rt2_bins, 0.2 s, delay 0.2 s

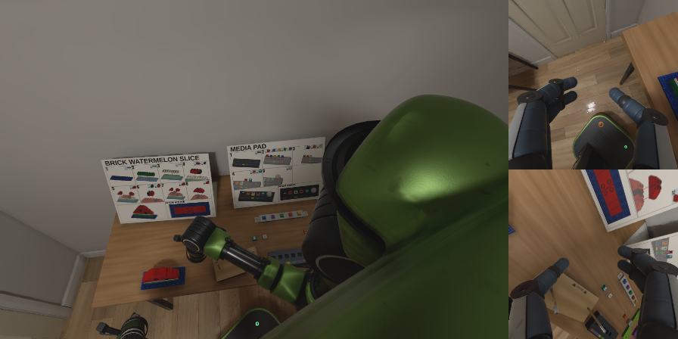R 441 -134 992, 45 -36 -81, 37 -76 54, 71, tips 0 -45 146, 12 43 147, -12 44 147. L 363 228 986, 37 49 -79, 56 -80 -24, 46, tips 0 32 145, 12 -31 147, -12 -31 147. Base. Camera 86 -51 1815, 45 -42 -79, -68 -74 0

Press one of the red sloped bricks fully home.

0 128 128 128 128 128 128 110 128 128 128 128 128 128 128 128 128 128 128 128 128 128 128 161 128 128 128 128 128 128 128 128 128 128 128 128
